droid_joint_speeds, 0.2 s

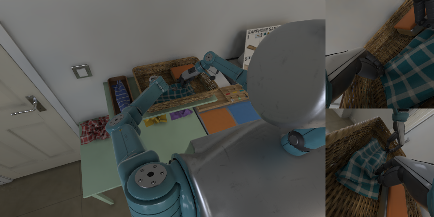R joints 59 14 -52 36 86 -62 -81, 589 -138 378, 16 1 -99, 16 99 4, 0, tips 14 54 119, 26 56 126, 3 50 123. L joints 54 11 -70 66 14 -57 60, 598 55 378, 16 0 -99, -99 5 -16, 0, tips 17 -46 122, 20 -57 126, 4 -49 123. Torso joints 606. Base. Camera -12 260 1095, 53 -24 -81, -33 -94 6

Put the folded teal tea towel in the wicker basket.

[0.26, -0.36, 0.09, -0.93, 0.13, -0.11, -0.60, 1.00, 0.000, 0.000, 0.000, 0.000, 0.000, 0.000, 0.000, 0.000, 0.000, 0.00, -0.05, 0.00, -0.10, 0.03, 0.04, -0.04, 1.00, 0.000, 0.000, 0.000, 0.000, 0.000, 0.000, 0.000, 0.000, 0.000, 0.000, 0.000, 0.000, 0.00]
